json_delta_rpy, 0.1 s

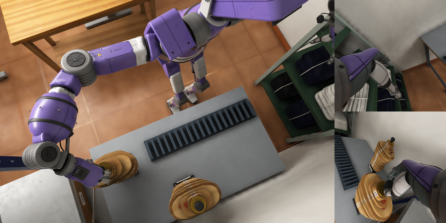R 275 -633 429, 0 0 -100, 92 40 0, 27, tips 17 26 124, 23 68 125, 6 69 124, -10 40 65. L 366 428 323, 0 0 -100, -100 0 0, 96, tips 15 12 123, 21 -106 124, 4 -106 125, -13 -107 122. Base. Camera 383 -423 1187, -20 13 -97, 55 83 0

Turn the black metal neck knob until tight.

{"right": {"position": {"x": 0.1, "y": 0.4, "z": 0.1}, "rotation": {"roll": 0.0, "pitch": -0.1, "yaw": 1.6}, "grip": 0.30}}
